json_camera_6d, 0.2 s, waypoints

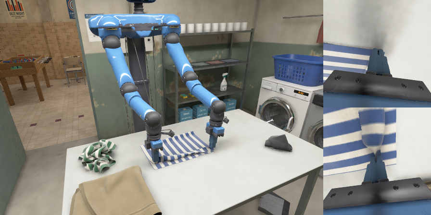R -32 259 952, 3 92 39, 40 35 -85, 3. L 282 209 1044, -5 94 33, 40 32 -86, 2. Base. Camera 1476, -3 -92 -39
{"right": {"position": [-0.032, 0.259, 0.952], "rotation": [0.916, -0.184, 0.356, 0.399, 0.348, -0.848], "gripper": 0.003}, "left": {"position": [0.282, 0.209, 1.044], "rotation": [0.916, -0.088, 0.392, 0.399, 0.319, -0.860], "gripper": 0.002}, "base": [0.000, 0.000, 0.000]}

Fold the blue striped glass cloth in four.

{"right": {"position": [-0.032, 0.260, 0.953], "rotation": [0.916, -0.184, 0.356, 0.399, 0.349, -0.848], "gripper": 0.002}, "left": {"position": [0.282, 0.209, 1.044], "rotation": [0.916, -0.087, 0.392, 0.399, 0.320, -0.859], "gripper": 0.000}, "base": [0.000, 0.000, 0.000]}
